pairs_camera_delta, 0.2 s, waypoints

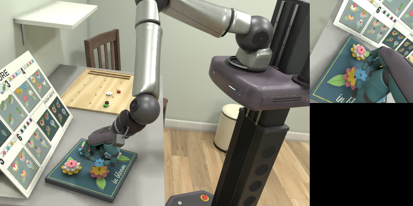R -161 177 787, -11 87 48, -96 -23 19, 12, tips 18 27 107, 17 65 109, 6 44 66, -10 42 58, -22 40 53. Base. Camera 1429, 11 -87 -48

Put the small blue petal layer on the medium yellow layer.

position x=-1 y=+4 z=+2 rotation rx=-4.2 ry=-1.0 rz=+0.8 grip=-12 thumb thumb_x=+0 thumb_y=+3 thumb_z=-2 index index_x=+1 index_y=-5 index_z=-3 middle middle_x=+0 middle_y=+0 middle_z=+1 ring ring_x=+0 ring_y=+0 ring_z=+0 little little_x=+1 little_y=+1 little_z=+1 | base forward=+0 left=-1 turn_left=+0.0
